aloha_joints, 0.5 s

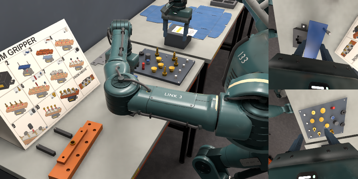R joints 108 60 -93 108 -78 99 138, 426 -278 169, 0 0 -100, 100 0 0, 74. L joints 88 13 -83 77 87 -97 -26, 506 22 94, -1 0 -100, 100 1 -1, 50. Torso joints 253. Base. Camera 75 758 699, 37 -71 -60, -89 -46 0
[1.544, 0.226, -1.446, 1.338, 1.524, -1.689, -0.456, 0.45, 1.880, 1.040, -1.628, 1.878, -1.358, 1.729, 2.416, 0.67, 0.253, 0.000, 0.000, 0.000]

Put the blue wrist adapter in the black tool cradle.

[1.539, 0.130, -1.448, 1.206, 1.503, -1.672, -0.508, 0.36, 1.879, 1.041, -1.627, 1.878, -1.358, 1.728, 2.416, 0.67, 0.253, 0.000, 0.000, 0.000]
